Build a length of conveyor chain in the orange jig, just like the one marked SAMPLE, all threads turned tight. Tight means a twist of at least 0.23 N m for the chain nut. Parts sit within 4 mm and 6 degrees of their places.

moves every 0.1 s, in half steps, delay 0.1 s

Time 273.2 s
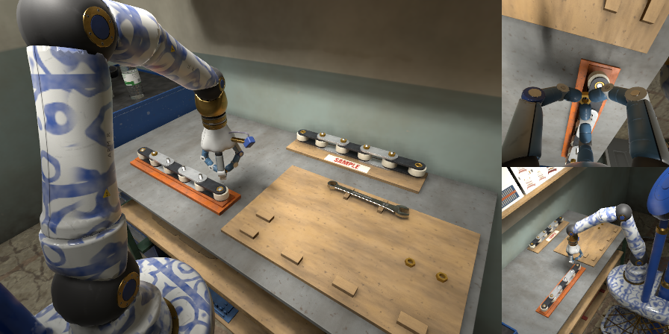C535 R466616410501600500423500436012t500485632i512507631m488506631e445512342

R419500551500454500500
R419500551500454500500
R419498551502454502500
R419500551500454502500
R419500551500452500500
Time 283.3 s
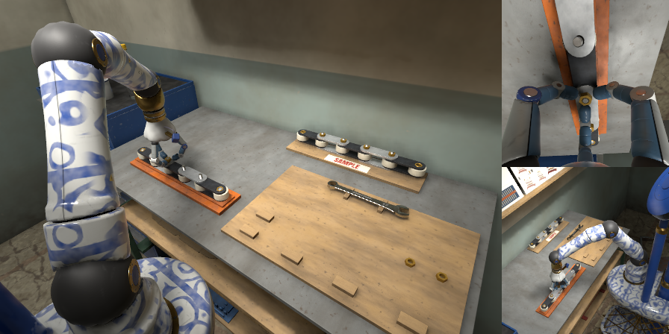C535 R423622436500600499410500456025t500480633i518510633m483510632e430524363

R502500500500396500500
R502500500500394500500
R500502500500394500500
R500500500500404500500e514502502
R500498500500440500500
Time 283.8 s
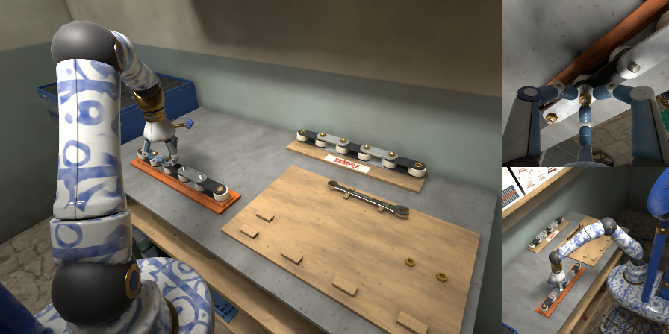C535 R424622436500600500487500401025t500480633i518510633m483510632e436524363

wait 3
R500500500
R500500500500500500500
hold
hold
R500496500500498500500t500505500i495497500m504498501
R500494500
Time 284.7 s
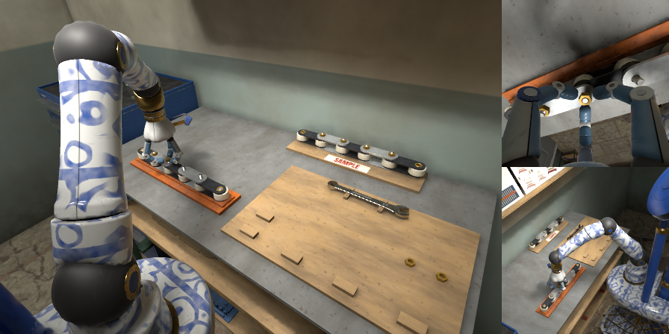C535 R424622436500600500497500400024t500480633i518510633m483510632e437524363

Rt500505500m504498500
R500498500t500504500i495497500m505497500
Rt500501500i495497500m505497500
R500498500500506500500t500500499i498499498m502499498
R500500500500524500500t500503497i495497495m505497495
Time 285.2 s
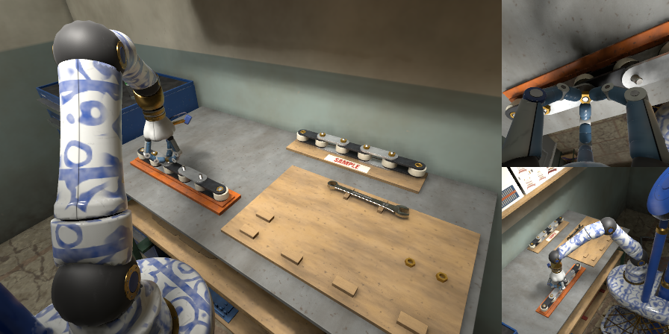C535 R424621436500600500497500400013t500485633i513507634m487507634e436524363

R500500500500546500500t500506495i491496492m508495492
R500500500500574500500i491495493
R500498500500594500500t500505497i491496494
R500498500500602500500
R500498500500606500500
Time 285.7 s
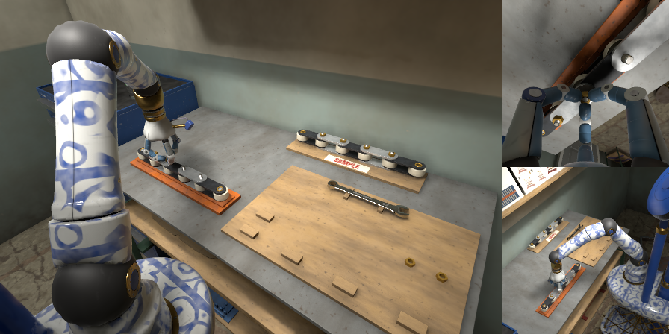C535 R424622436500600500438500422012t500486631i512507632m488507632e433524363

R500498500500606500500e471500497
R500498500500606500500
R498498500502606500500
R500498500502606500500
R500498500500604502500
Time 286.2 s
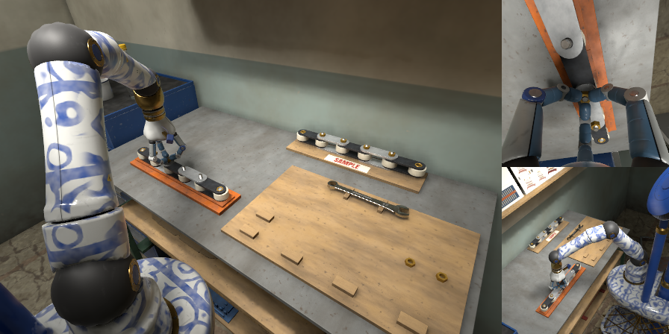C535 R424622436500600500401500512012t500486632i512507632m488506632e426524362

R500500500500604502500
R500500500500606500500e472506501
R500500500500606500500
R500498500500604502500
R500498500500604502500
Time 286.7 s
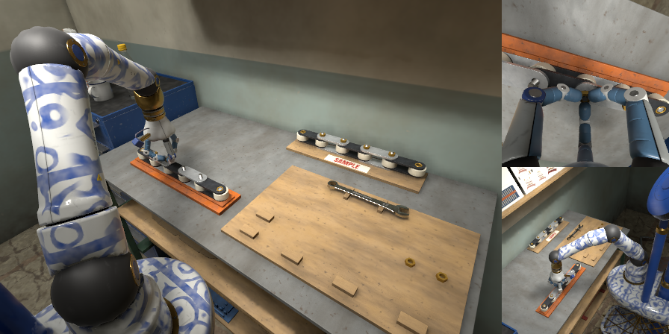C535 R424622436500600500457500590012t500486632i512507632m488506632e420525362

R498500500500606500500e470508501
R498500500500606500500
R498500500500604500500i493495495
R498500500500604502500
R498498500500606502500e469512499
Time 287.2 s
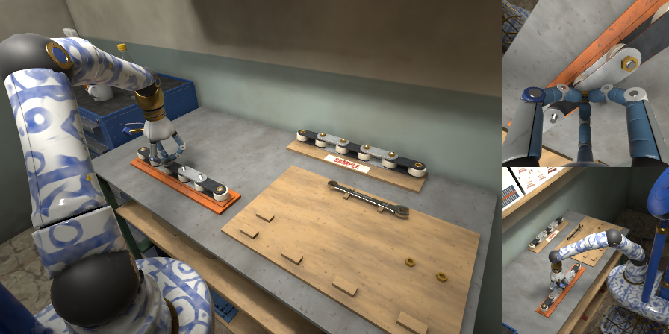C535 R424622436500600500553500585012t500486632i511507632m487506632e413527362

R498498500500606500500
R498500500500604500500
R498500498500604500500
R498500498500606500500
R496500501500606500500e468520502
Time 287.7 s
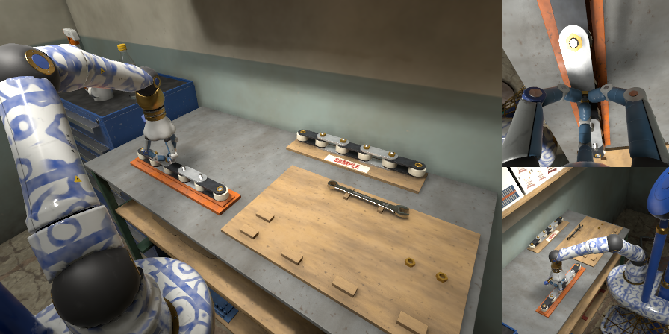C535 R424622436500600500600500499011t500486632i511507632m487507632e405531362

R496500501500604502500
R496500501500604502500i494494495m509495494
R496500501500606500500e468522503
R496500501500606500500
R496500501500604502500
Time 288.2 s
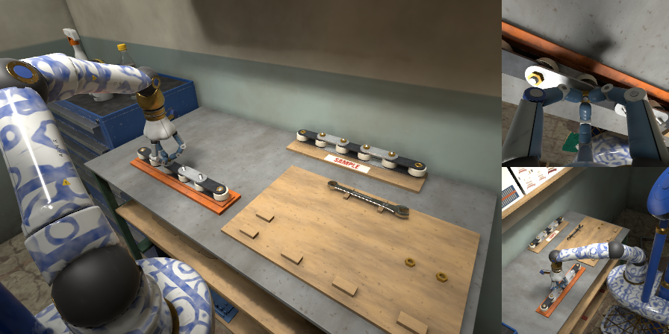C535 R424622436500600500552500415011t500487631i512507632m488507632e397536362

R496500501498598502500i492493494e474526504
R496500501498560500500
R496500501500520500500m507496495
Ri491494493
hold
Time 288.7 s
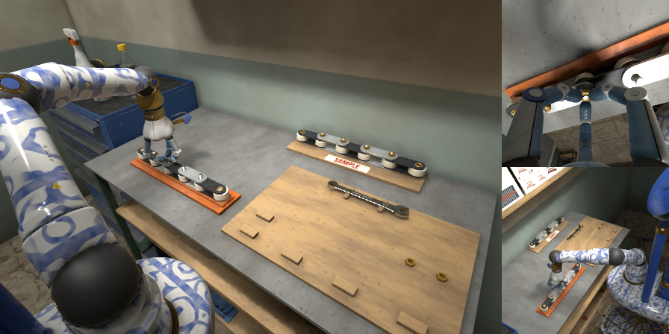C535 R424622436500600500497500400011t500486632i513507633m489506632e394540363

Rt500503498i493495495m505497496
Rt500501500i497498499m502499499
R498500500500496500500t500499500i501500500m499500500
R498502500500494500500t500498500i501501500m498501500
R498502500498488500500t500497500i502501500
R500502500498472500500t500497500i502501500m497502500
R502502502500452500500t500496500i503502500m495503500
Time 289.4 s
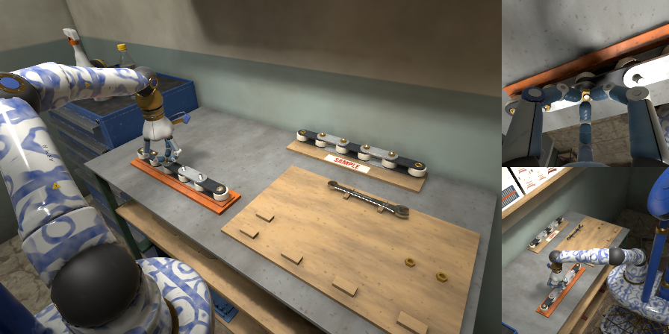C535 R423622436500600499505499400016t500484632i515508633m488507632e394539363

R502500500502426498500i503502500m495503501
R500500500500406498500t500497501
R500498500500398500500e524482498
R502500500500396500500i500500499
R502500498500394500500
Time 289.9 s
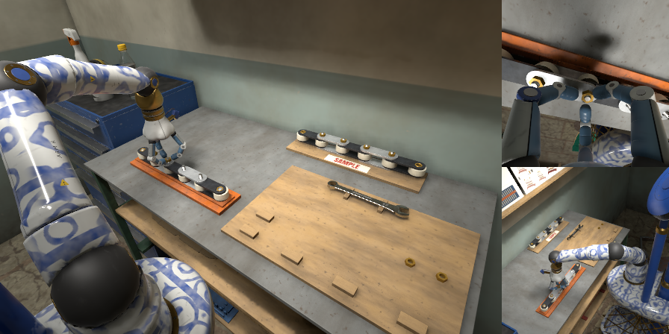C535 R423622436500600500575500434025t500480633i518510633m483510632e401534362

R502498500500394500500i499500500
R502498500500396500500
R500500500500396500500e522486498
R500500500502396500500
R500500500500396500500
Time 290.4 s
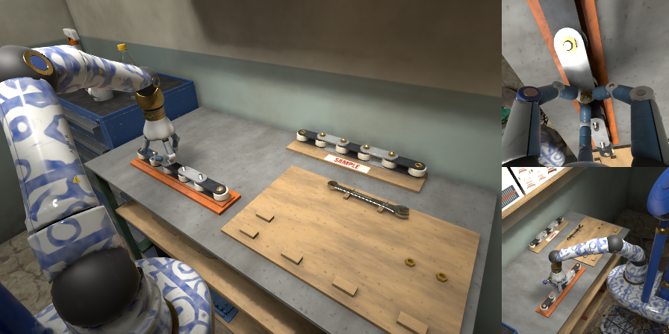C535 R423622436500600500596500529025t500480633i518510633m483510632e408529362

R502498500500396498500
R502500500500394498500
R500500500500394500500
R500500500500396500500e522494500
R500498500500396500500
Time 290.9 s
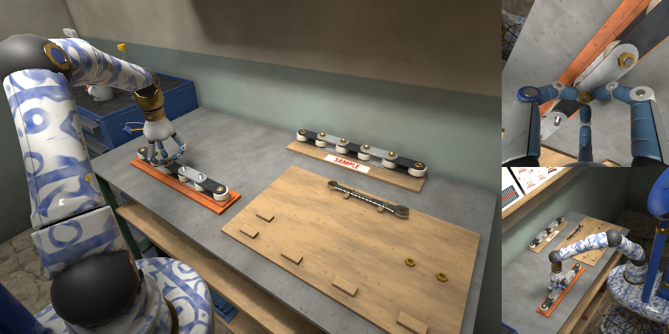C535 R423622436500600500527500596025t500480633i518510633m483510632e416526362

R500500498500396500500
R502500500500396500500
R500500500500394498500
R500500500500394498500e519496503
R500500500498396500500
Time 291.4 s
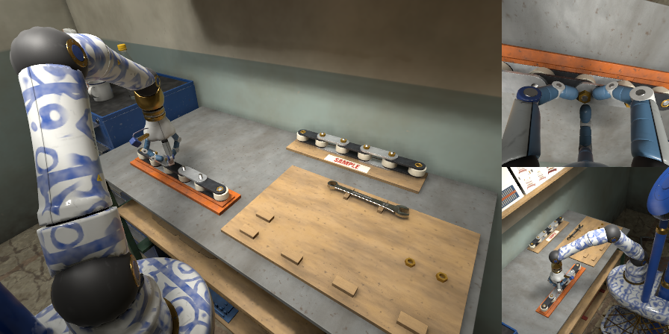C535 R423622436500600500433500574025t500480633i518510633m483510632e423524362

R500500500498396500500
R502500500500396500500
R500498498500396500500
R500498498500394498500e516498499
R500500500500394500500
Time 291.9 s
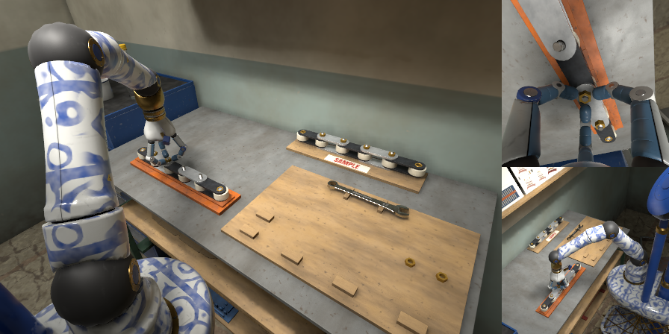C535 R423622436500600499401500483025t500480633i518510633m483510632e429524362

R500500500500396500500
R502500500500396500500
R500500500500396500500
R500500500500396500500
R500500500500402500500e514500502
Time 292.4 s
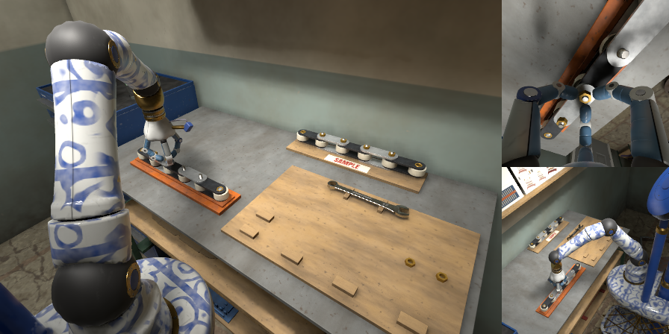C535 R423622436500600500462500408025t500480633i517510633m483510632e436524363

R500500500500440500500
R500500500500480500500
hold
hold
hold
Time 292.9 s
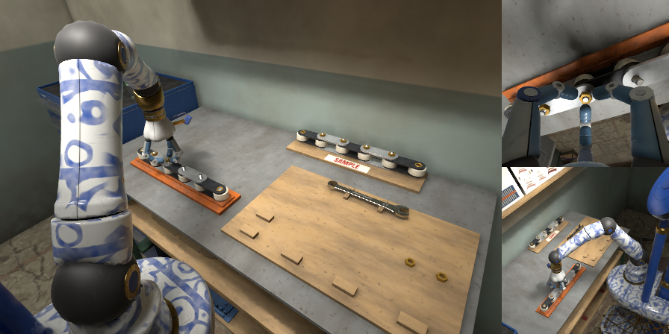C535 R423622436500600500498500400025t500480633i518510633m483510632e437524363

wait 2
R500498498500496500500t500505500i495497500m504497500
R500498498500494500500
R500500498500496500500t500505500m504497500e512502500
R500500500t500504500i495497500m504498500e514502502
Rt500499500i500500499m504498500
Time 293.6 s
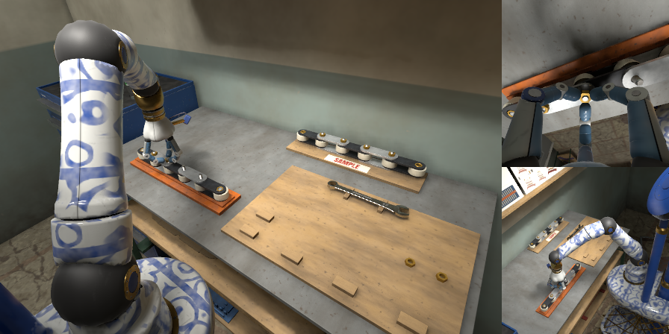C535 R423622436500600500501500400015t500484633i513508633m486507633e438524363

R500500500500506500500m505498500
R500500500500524500500t500502498i496498497m502499498
R502500500500546500500t500505497i492496496m505497496
R502500500500574500500t500508496i490494494m507495493
R500500500500596500500i490495494m509495493
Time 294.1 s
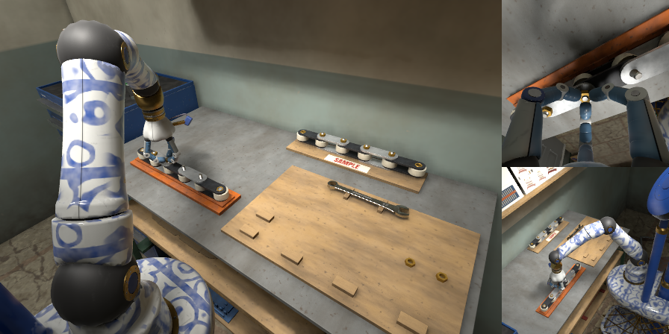C535 R423622436500600500475500403012t500485632i512507632m488507633e437524363

R500500500502604500500
R500500500502604500500i492494494
R500500500500606502500
R500500500500606502500e473502499
R500500500500606500500
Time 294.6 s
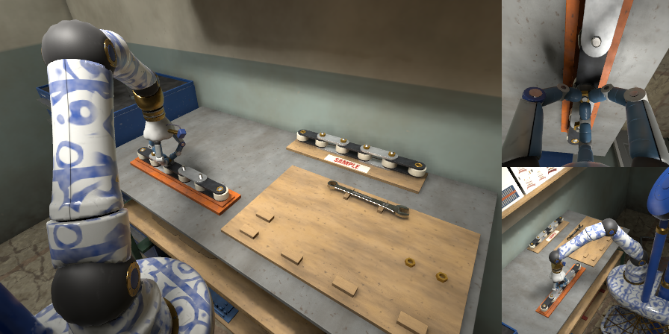C535 R423622436500600500405500468011t500486632i511507632m488507632e431524362

R500498500500604500500
R500500500500604500500
R500500500500606500500
R500500500500606502500
R500500500500606502500e473502499
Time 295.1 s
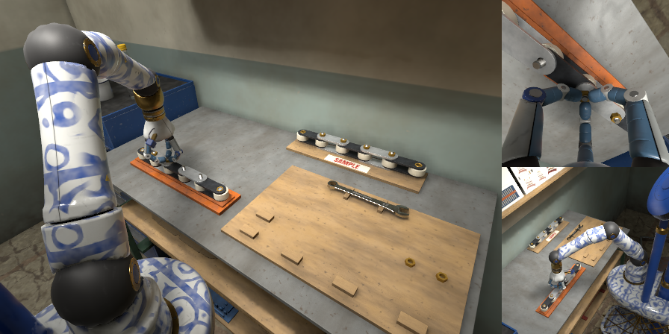C535 R424622436500600500423500564011t500486632i511507632m488507632e425524362

R500500498500604500500
R500500498500604500500
R500500498500606502500
R498500498500606500500
R498500498500604500500e469510499
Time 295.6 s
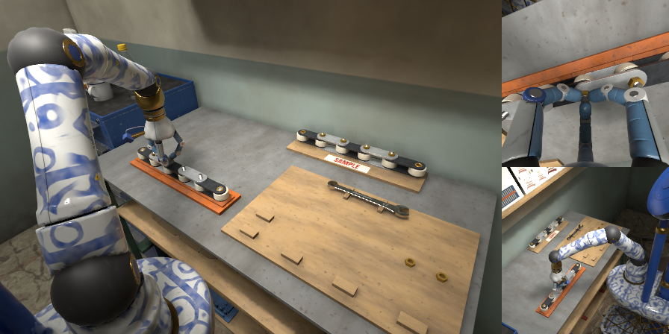C535 R424622436500600500503500600011t500486632i511507632m488507632e420525362

R498500498500604500500
R498500498500606500500
R498498500500606502500
R498498500500604502500
R498500498500604500500e465512500
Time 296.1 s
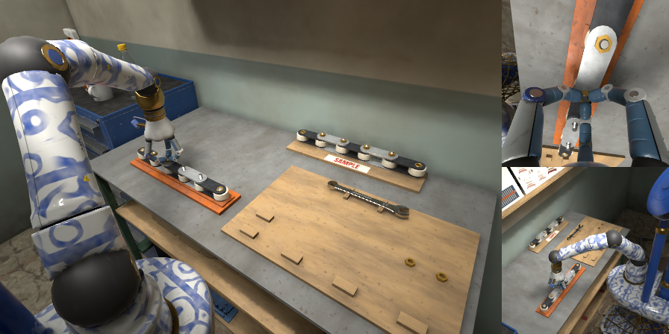C535 R424622436500600499591501542011t500486632i511507632m488507633e411528362

R496500499500606500500
R496500501500606500500
R496500501500604500500i491494493m509495494
R496500501500604500500
R496500501500604500500e468522502
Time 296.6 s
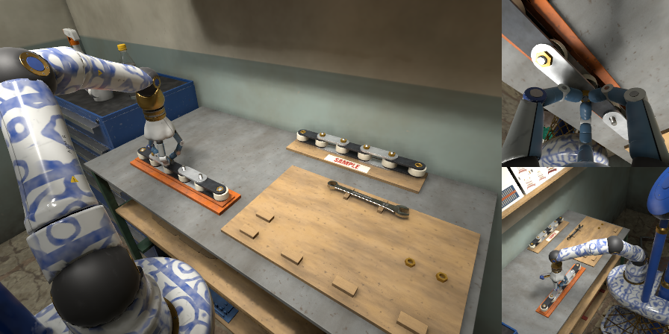C535 R424622436500600500584500445011t500487632i512508632m488508633e403532362

R496500501500606500500
R496500501500606500500e464528502
R496500501500596502500
R496500501500560500500e478518504
hold
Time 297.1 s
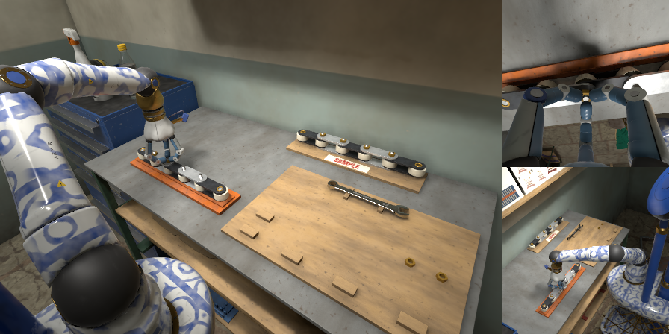C535 R424622436500600500505500400011t500487632i512508633m489508633e395538363

Ri489494492
hold
Rt500504497i491495494m506496496
Rt500501499i497498498m502499499
R498500500500496500500t500499500i501500500m499500500
R498500500500494500500t500498500i501501500m499501500
R498500500500488500500t500497500i502501500m497501500
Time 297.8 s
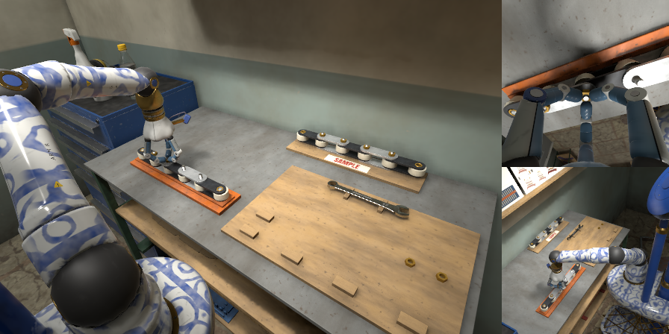C535 R424622436500600500502500400012t500486632i513508633m489507632e395538363

R500500500500472500500t500497500i502501500m497502500
R500500500500452500500t500495500i504503499m494503500
R502502500500426500500i504502499
R502500500500406500500m496501500
R502498500500398498500i501500500e524484498
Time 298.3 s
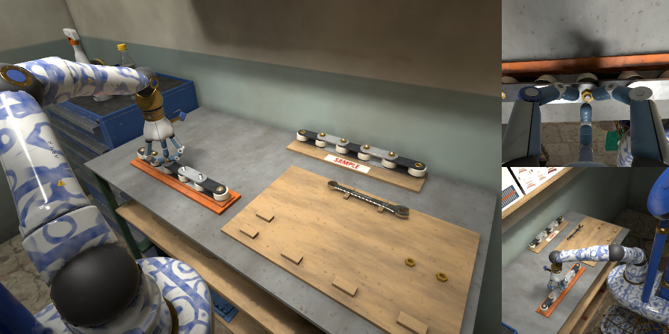C535 R423622436500600500547500412024t500481632i518511632m484511633e400534362

R500500498500396498500
R500500500500396500500
R502498500500396500500
R500500500500394500500e524486498
R500500498500394500500
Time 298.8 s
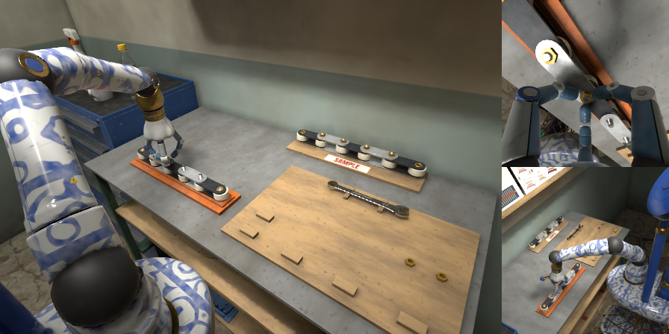C535 R424622436500600500600500492025t500480632i518511632m482510633e407530362

R502500500500396498500
R502498500500396500500
R500500500500396500500
R500500500500396500500
R500500500500396500500e520494501
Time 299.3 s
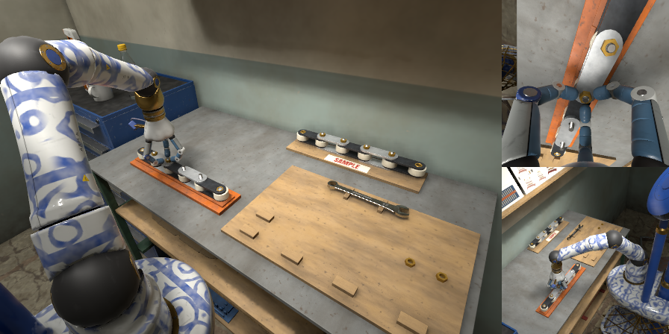C535 R423622436500600500560500580025t500480632i518511632m482510633e415527362

R500498500500394500500
R500500498500394498500
R502500500500396498500
R502500500500396500500
R500500500500396500500
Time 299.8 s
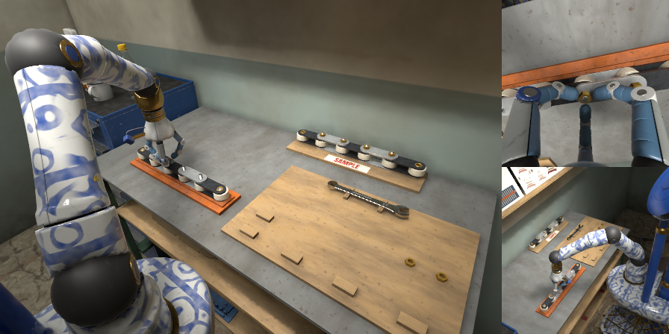C535 R423622436500600500464500593025t500480632i518511632m482510633e422525362

R500500500500396498500
R500498500500396498500e517498503
R500498500498396500500
R500500500498394500500
R502500500500396500500
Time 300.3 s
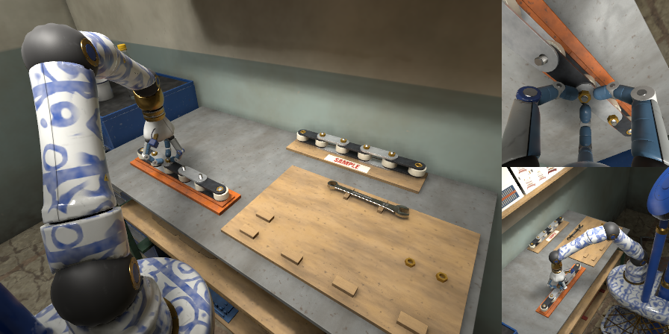C535 R423622436500600499402500520025t500480632i518511632m482510633e428524363

R500500498500396500500
R500500498500396500500
R500500500500394500500e516500501
R500500500500394500500
R500500500500396500500
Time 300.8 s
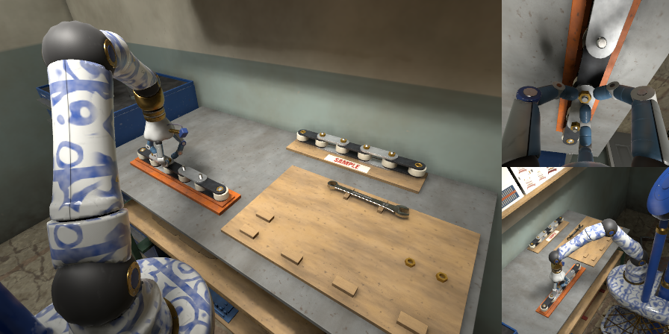C535 R423622436500600500431500427025t500480632i518511632m482510633e434524363

R502500500500396500500
R502500500500402500500
R500500500500440500500
R500500500500480500500
hold
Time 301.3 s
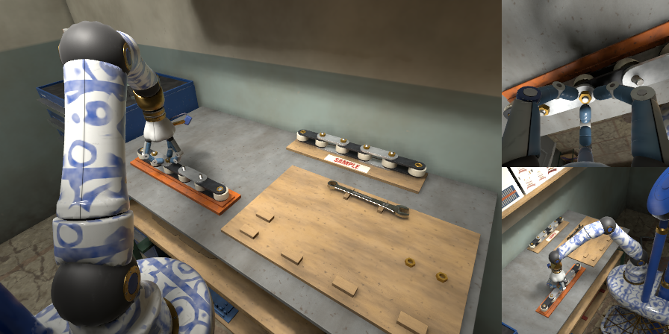C535 R423622436500600500501500400025t500480632i518511632m482510633e439525364

hold
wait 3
Rt500505500i496498500m504498500
hold
Ri496497500m504498500
Rt500503500i496497500m504497500e508500501
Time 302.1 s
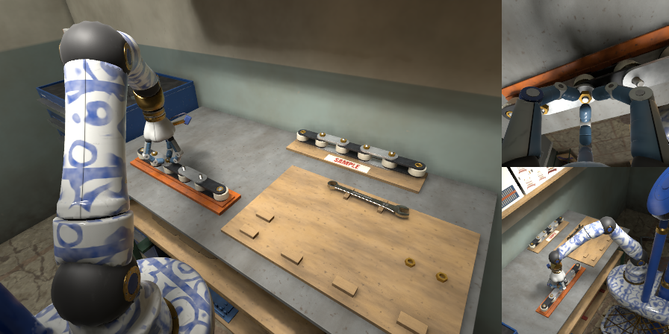C535 R423622436500600500501500400019t500483632i516510632m485509633e439524364

Rt500503500i496497500m504497500
R500500500500506500500t500498500i496498500m504497500
R500500500500524500500t500500499i498499498m502499498
R500500500500546500500t500503498i495497496m505497496
R500500500500572500500t500506496i492496493m508495493
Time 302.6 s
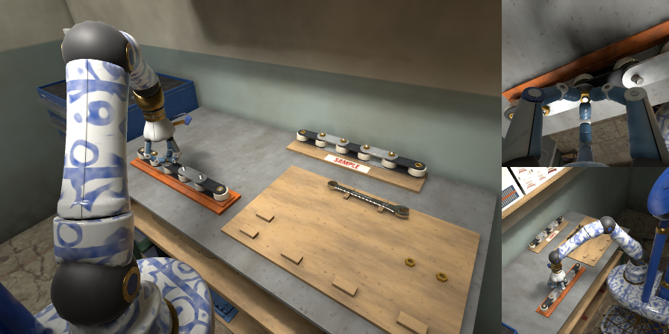C535 R423622436500600500488500401013t500484632i513507633m488507633e439524364

R500500500500594500500t500506497i491496494m508495494
R500500500502602500500
R500498500502602500500i492496495
R500498500500602500500m509496494
R500500500500602500500
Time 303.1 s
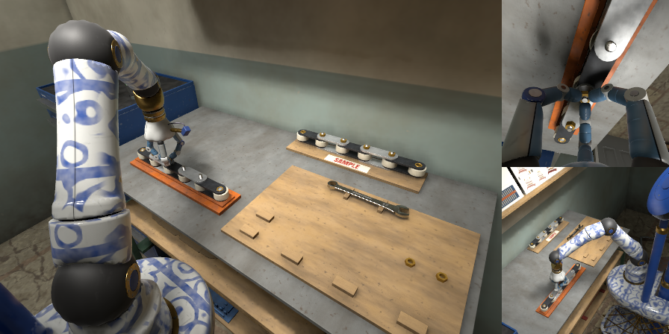C535 R423622436500600500415500448012t500486632i511507632m488507632e433524363

R500500500500602500500i493495495e473502499
R500500500500604502500
R500500500500604502500
R500500500500602500500
R500500500500602500500
